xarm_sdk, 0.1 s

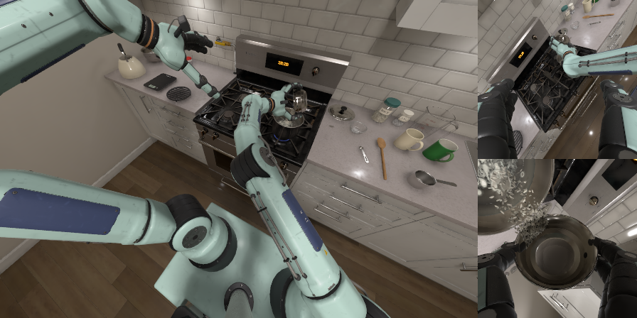R 790 126 217, 83 -51 -22, 49 47 74, 113, tips 0 -70 177, 15 67 178, -15 63 178. L 451 381 453, 71 -31 -64, -65 -63 -42, 152, tips 0 92 177, 15 -91 178, -15 -91 178. Camera 33 36 706, 50 29 -82, 50 -87 0
right.set_servo_cartesian([790.4, 125.6, 217.3, 107.0, 39.7, 69.2])
right.set_gripper_position(631)
right.move_thumb(0.0, -70.5, 176.7)
right.move_index(15.2, 66.5, 178.2)
right.move_middle(-15.2, 63.5, 178.2)
left.set_servo_cartesian([450.7, 380.5, 453.3, -146.8, -40.3, -68.8])
left.set_gripper_position(850)
left.move_thumb(0.0, 92.0, 176.6)
left.move_index(15.2, -90.6, 178.0)
left.move_middle(-15.2, -90.6, 178.0)

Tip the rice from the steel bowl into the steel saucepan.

right.set_servo_cartesian([787.9, 132.2, 219.2, 102.5, 43.5, 65.8])
right.set_gripper_position(547)
right.move_thumb(0.0, -49.2, 178.1)
right.move_index(15.2, 46.0, 178.2)
right.move_middle(-15.2, 43.9, 178.1)
left.set_servo_cartesian([450.4, 380.4, 453.5, -146.7, -40.3, -68.8])
